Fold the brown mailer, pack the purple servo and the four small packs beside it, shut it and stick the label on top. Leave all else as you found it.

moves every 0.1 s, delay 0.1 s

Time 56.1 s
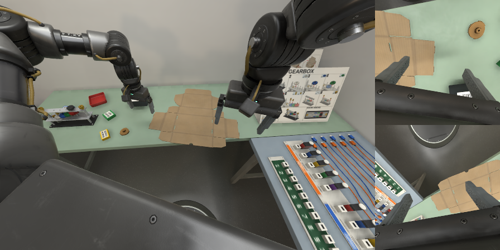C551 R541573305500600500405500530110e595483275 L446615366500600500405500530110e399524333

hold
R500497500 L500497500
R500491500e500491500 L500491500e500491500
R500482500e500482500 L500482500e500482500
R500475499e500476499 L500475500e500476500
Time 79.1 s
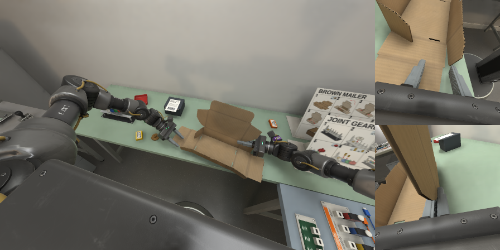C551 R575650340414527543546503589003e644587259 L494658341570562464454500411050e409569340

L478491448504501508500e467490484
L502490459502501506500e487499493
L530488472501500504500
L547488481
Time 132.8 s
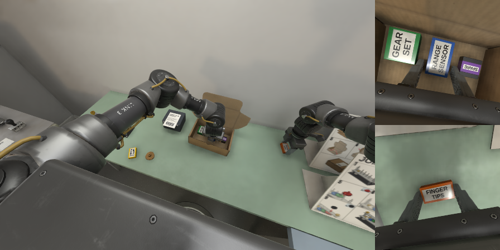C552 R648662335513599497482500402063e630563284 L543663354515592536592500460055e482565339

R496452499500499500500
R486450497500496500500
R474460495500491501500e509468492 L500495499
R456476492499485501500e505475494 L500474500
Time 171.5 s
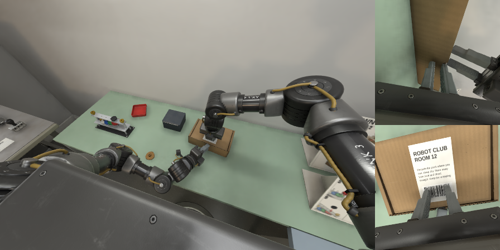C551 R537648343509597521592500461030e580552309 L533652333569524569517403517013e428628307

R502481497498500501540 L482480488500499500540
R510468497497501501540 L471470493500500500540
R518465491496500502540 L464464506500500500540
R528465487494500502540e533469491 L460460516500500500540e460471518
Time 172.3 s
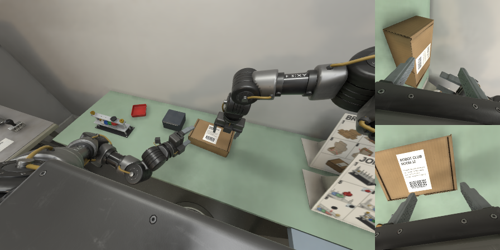C552 R552626335503600509592500461090e597534303 L508627338568525569517403518090e405615312

R534469483492500503500e531475480
R523480489e519481486
Re506491494 L501500500
R501499499499500500500
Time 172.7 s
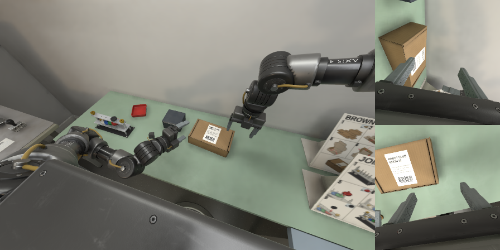C551 R563616329500600501592500461090e609524296 L503623340568525569517403517090e398607315

hold
hold
L501500500
hold
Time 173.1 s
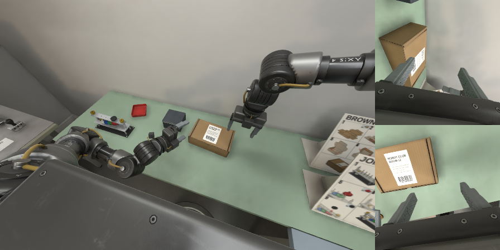C552 R564615329500600500592500461090e610523295 L503623340568524569517403518090e398607314

hold
hold
hold
hold
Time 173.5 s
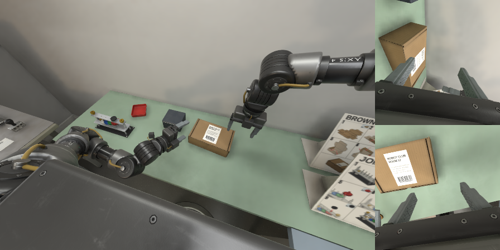C552 R564615329500600500592500461090e609523295 L503623340568524569517403517090e398607314

hold
hold
hold
hold
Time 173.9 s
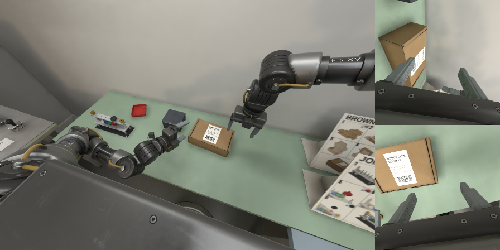C551 R564615329500600500592500461090e609524295 L503623340568524569517403517090e398607314

hold
R500500500
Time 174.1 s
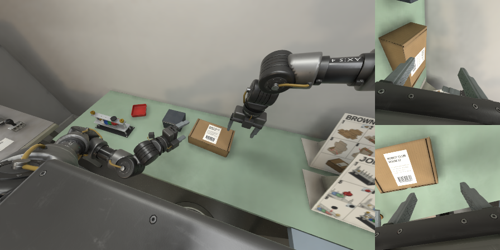C551 R564615329500600500592500461090e609524295 L503623340568524569517403517090e398607314

done
